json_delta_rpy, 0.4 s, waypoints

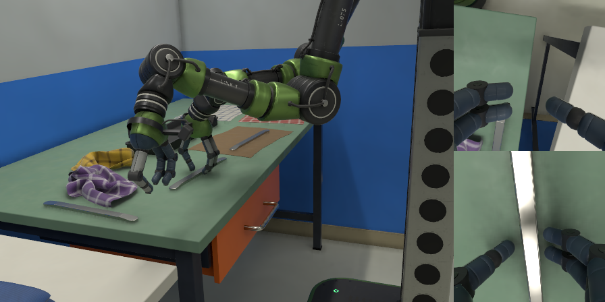R 483 220 820, 0 0 -100, -99 13 0, 31, tips 0 -25 145, 12 23 147, -12 24 146. L 401 582 900, 0 0 -100, -4 100 0, 31, tips 0 24 129, 12 -24 131, -12 -24 131. Base. Camera -39 1265 1204, 37 -89 -28, -93 -37 -5

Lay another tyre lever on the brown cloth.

{"right": {"position": {"x": 0.0, "y": 0.8, "z": -3.5}, "grip": 0.23, "thumb": {"thumb_x": 0.0, "thumb_y": 2.5, "thumb_z": 0.0}, "index": {"index_x": 0.0, "index_y": -2.5, "index_z": 0.0}, "middle": {"middle_x": 0.0, "middle_y": -2.3, "middle_z": 0.0}}, "left": {"thumb": {"thumb_x": 0.0, "thumb_y": 0.2, "thumb_z": 0.1}, "index": {"index_x": 0.0, "index_y": -0.3, "index_z": 0.1}, "middle": {"middle_x": 0.0, "middle_y": -0.3, "middle_z": 0.1}}, "base": {"forward": -0.1, "left": 0.0, "turn_left": 0.0}}
